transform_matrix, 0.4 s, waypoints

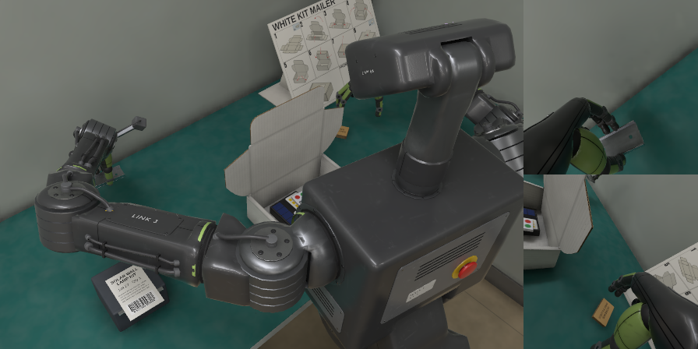R 533 -346 121, -2 1 -100, 64 77 -1, 84, tips 15 -3 124, 24 96 125, 7 96 125, -10 40 66, -22 39 60. L 641 338 113, 0 -2 -100, -99 -17 1, 35, tips 15 -18 124, 25 -66 126, 6 -69 123, -10 -43 56, -22 -42 51. Base. Camera -295 423 989, 61 -34 -71, -49 -87 0
right matrix: -0.768 0.640 -0.020 0.533 0.640 0.769 0.006 -0.346 0.020 -0.008 -1.000 0.121; gripper: 0.084; thumb: 0.015 -0.003 0.124; index: 0.024 0.096 0.125; middle: 0.007 0.096 0.125; ring: -0.010 0.040 0.066; little: -0.022 0.039 0.060
left matrix: 0.170 -0.985 -0.005 0.641 -0.985 -0.170 -0.016 0.338 0.015 0.007 -1.000 0.113; gripper: 0.035; thumb: 0.015 -0.018 0.124; index: 0.025 -0.066 0.126; middle: 0.006 -0.069 0.123; ring: -0.010 -0.043 0.056; little: -0.022 -0.042 0.051
base: 0.000 0.000 0.000

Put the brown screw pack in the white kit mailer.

right matrix: -0.685 0.728 -0.010 0.598 0.728 0.685 -0.004 -0.333 0.004 -0.010 -1.000 0.119; index: 0.024 0.097 0.125; little: -0.021 0.039 0.060
left matrix: 0.170 -0.985 -0.004 0.641 -0.985 -0.170 -0.017 0.339 0.016 0.007 -1.000 0.113; gripper: 0.020; thumb: 0.018 -0.037 0.120; index: 0.022 -0.050 0.120; middle: 0.006 -0.067 0.123; little: -0.021 -0.042 0.051
